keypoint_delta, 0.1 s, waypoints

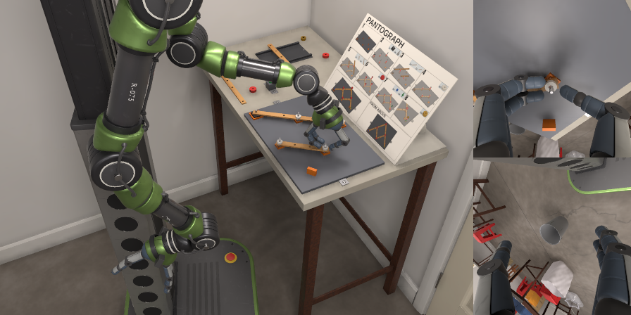R -297 1151 760, -52 85 -14, 85 52 -1, 126, tips 0 -75 146, 12 74 147, -12 74 147. L 229 1039 1132, 3 100 -2, 85 -4 -52, 20, tips 0 19 130, 12 -18 130, -12 -18 130. Base. Camera 1869, -3 69 73, 100 4 0

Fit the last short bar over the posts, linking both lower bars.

R499500499501501501501500502 L499490500497500502505499497t500500500i500499501m500500500 B500499500
